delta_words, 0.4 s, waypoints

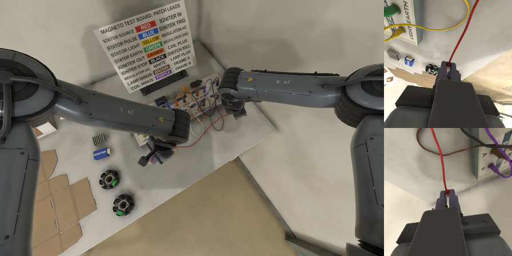R 215 630 360, 35 90 27, -32 -15 94, 11. L -153 630 140, -39 90 -17, 63 13 -77, 11. Base. Head -3 66. Camera 737, 0 92 40, 100 0 0

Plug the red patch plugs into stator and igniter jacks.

R left 134 up 51 near 12 tipaway 1 cw 12 tipleft 23 close 11 L left 45 up 50 away 42 tipaway 19 ccw 11 tipright 12 close 11 B500500500 E499500
